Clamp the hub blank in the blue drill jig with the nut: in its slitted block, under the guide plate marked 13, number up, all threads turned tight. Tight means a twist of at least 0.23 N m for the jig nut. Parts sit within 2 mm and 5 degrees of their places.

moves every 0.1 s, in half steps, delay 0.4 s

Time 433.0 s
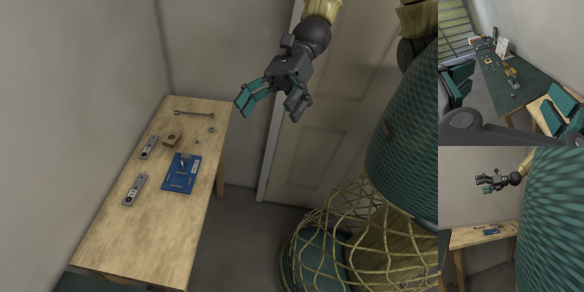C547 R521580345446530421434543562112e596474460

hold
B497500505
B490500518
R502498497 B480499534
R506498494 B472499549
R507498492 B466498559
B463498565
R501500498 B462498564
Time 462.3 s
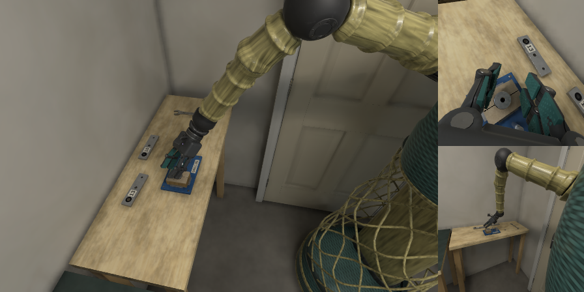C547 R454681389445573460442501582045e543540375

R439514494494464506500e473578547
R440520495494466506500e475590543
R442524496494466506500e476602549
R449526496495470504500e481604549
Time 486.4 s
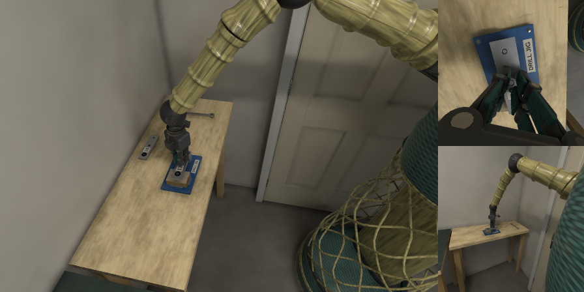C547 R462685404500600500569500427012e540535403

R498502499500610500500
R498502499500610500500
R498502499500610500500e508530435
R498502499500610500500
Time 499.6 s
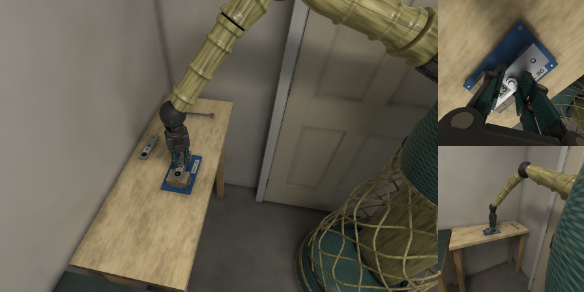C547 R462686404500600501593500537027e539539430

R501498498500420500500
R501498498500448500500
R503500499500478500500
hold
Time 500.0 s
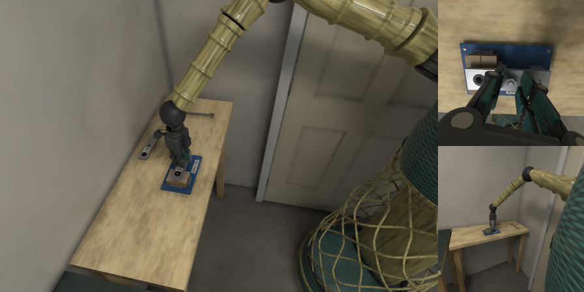C547 R462686404500600500536500593027e540544442

hold
R500498500500500500473
hold
hold
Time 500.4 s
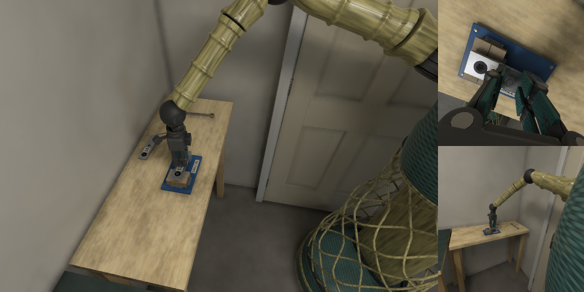C547 R462686404500600500505500600027e540547447

hold
hold
hold
hold
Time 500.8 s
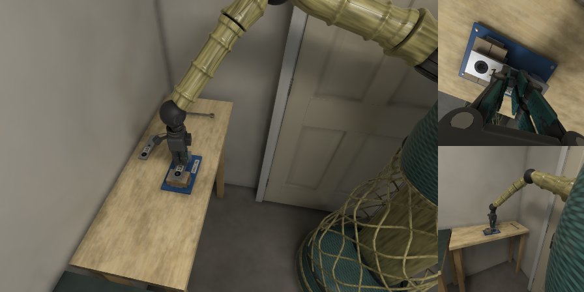C547 R462686404501600500505500600014e540547448

hold
R497498501499526502500
R497498501499554502500
R498500499500580500500
R498500499500598500500
R498500499500604500500
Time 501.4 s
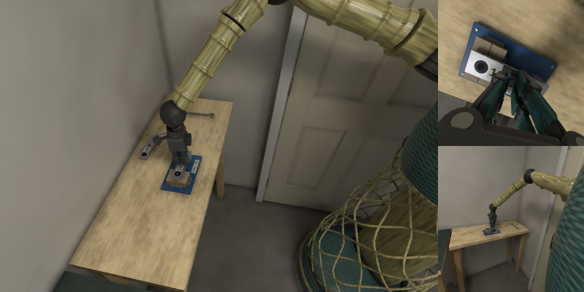C547 R462686404501600500507500600012e540547448

R498500499500606500500
R498500499500606500500
R498500499501606498500
R498500499501606498500
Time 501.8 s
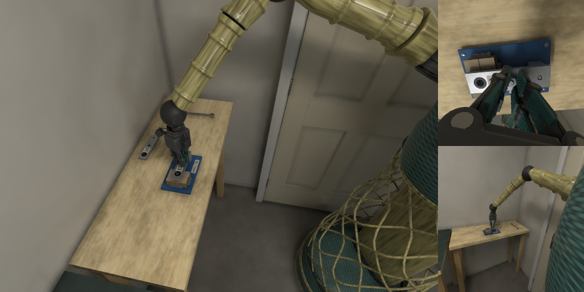C547 R462686404500600499564500576012e540543441

R498500499500606500500
R498500499500606500500
R498500499501606498500
R498500499501606498500
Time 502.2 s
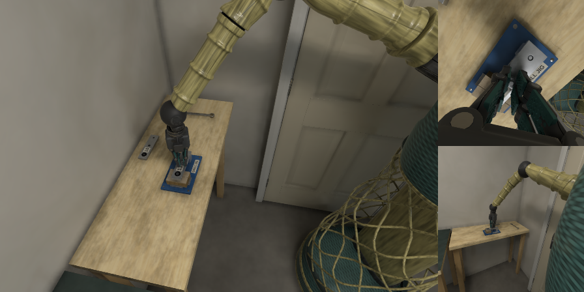C547 R462686404500600500600500507012e539539429

R498500499500606500500
R498500499500606500500
R500500500500606500500
R500500500501606498500
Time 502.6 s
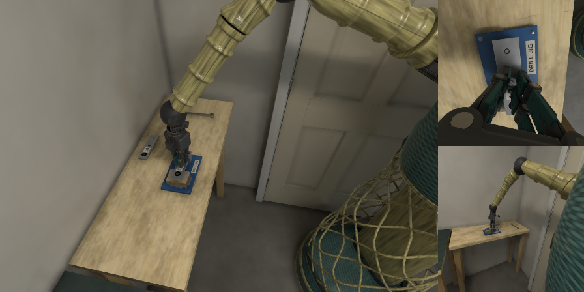C547 R462686404500600500575500434012e539536416

R500500500501606498500
R500500500500606500500
R500500500500604500500
R500502500501604498500
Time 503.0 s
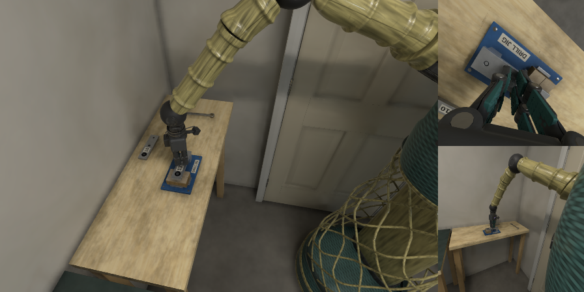C547 R462686404500600500515500401012e539536403

R500502500501604498500
R500502500501604498500
R500502500501604498500
R500502500501606498500e509528436
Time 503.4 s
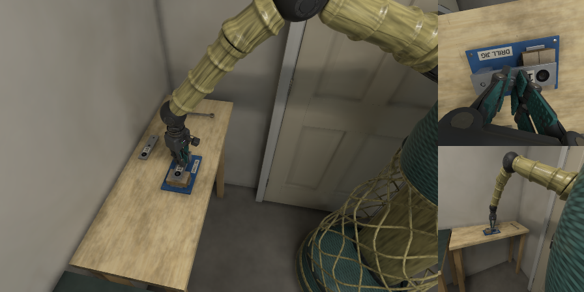C547 R462686404500600499431499427012e540538391

R500502500503604499500
R500502500503604499500
R502502501500606500500
R502502501500606500500
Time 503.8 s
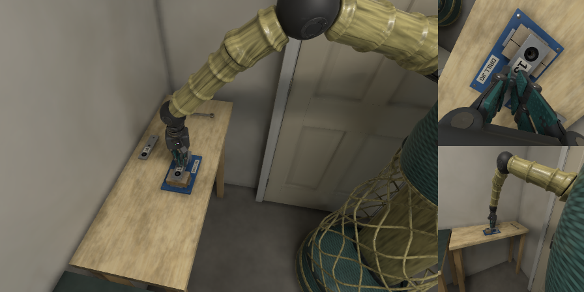C547 R462686404500600499400500498012e542542378

R502502501501602498500
R502502501501590498500e506534462
R502502501501574498500
R502502501501560498500
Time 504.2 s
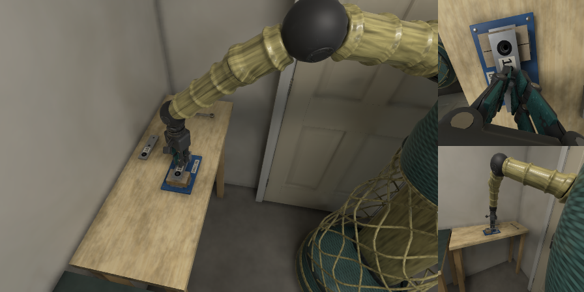C547 R462686404500600499429500570012e543548367

R502502501500552500500
R502502501500544500500
R502502501503534499500
R502502501503526499500
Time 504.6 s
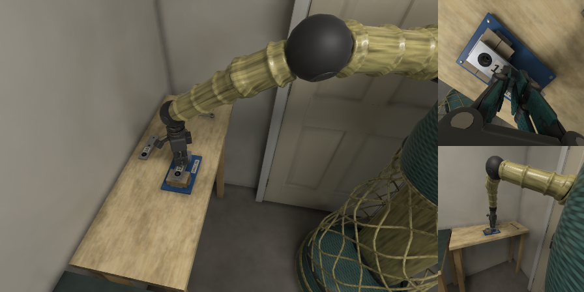C547 R462686404500600500484500599012e545553359

R502502501500520500500
R502502501500512500500
R502502501500506500500
hold
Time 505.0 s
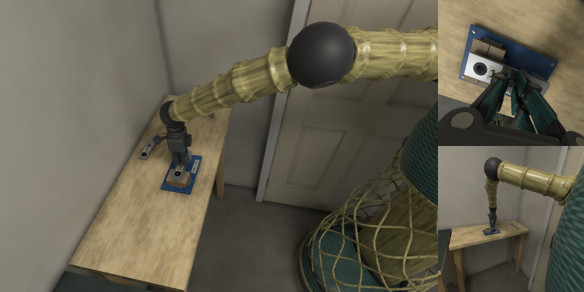C547 R462686404500600500513500599013e545556357

hold
R502502501500504500514
hold
hold
R500500500500500500500
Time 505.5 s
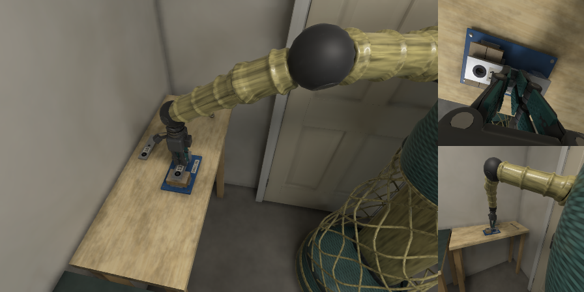C547 R462686404500600500519500598013e546556356

R501494498
R501484498
R503466499500500500540e507484492
R504448500500500500540e514472487
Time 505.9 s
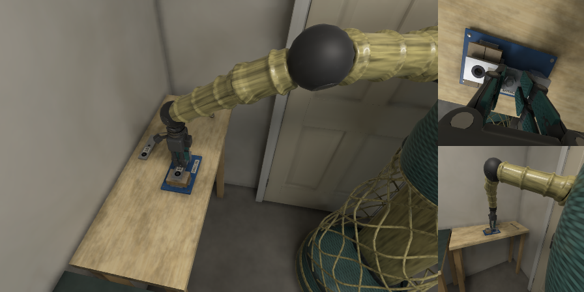C547 R462686404500600500521500598027e546557356

R516436500500500500540
R532432500500500500540
R544442500500500500540
R546456501501500498530e523440500
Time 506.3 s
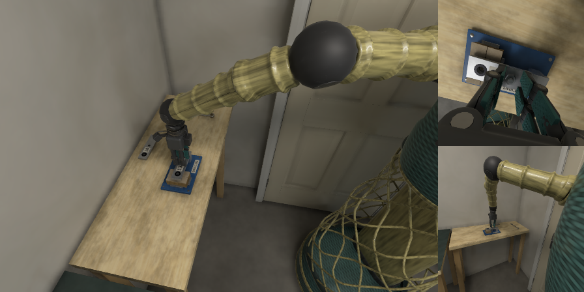C547 R462683404500600500521500598030e547554355

R538472501e517446510
R527484502
R516494500
hold
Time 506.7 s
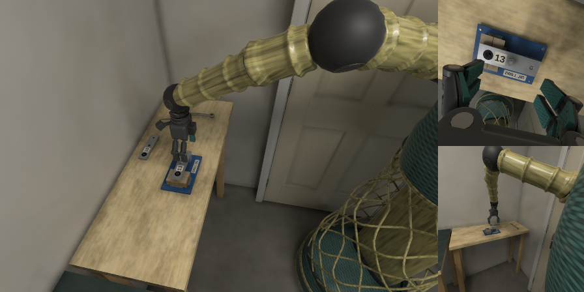C547 R467671404499600500521500598093e552543352

hold
hold
hold
hold
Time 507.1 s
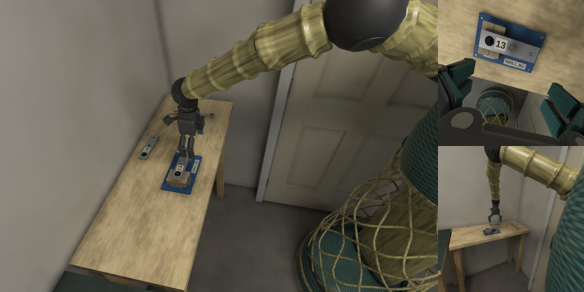C547 R475665404500600500521500598112e555535352

hold
hold
hold
hold
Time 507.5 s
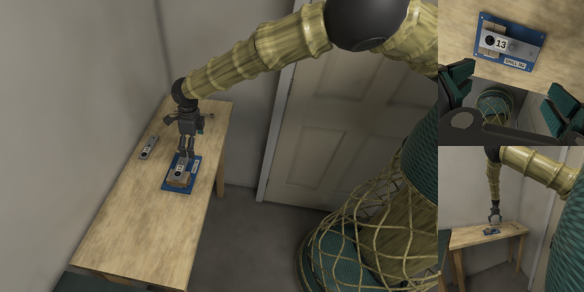C547 R475665404500600500521500598112e555535352

hold
hold
hold
hold
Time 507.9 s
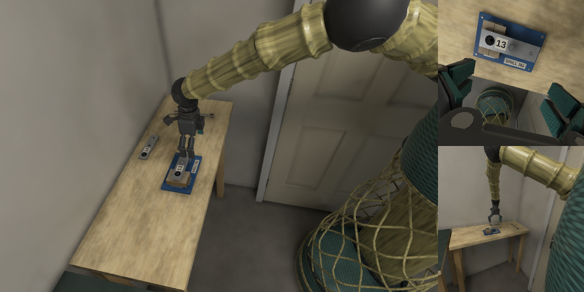C547 R475665404500600500521500598112e555535352

hold
hold
hold
hold
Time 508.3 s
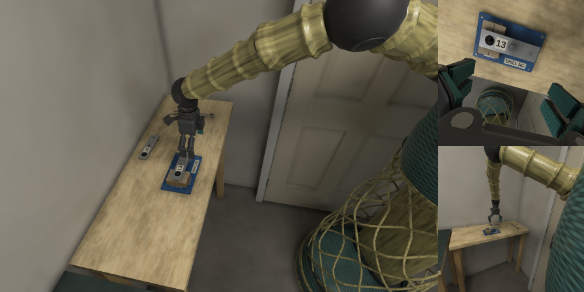C547 R475665404500600500521500598112e555535352

done
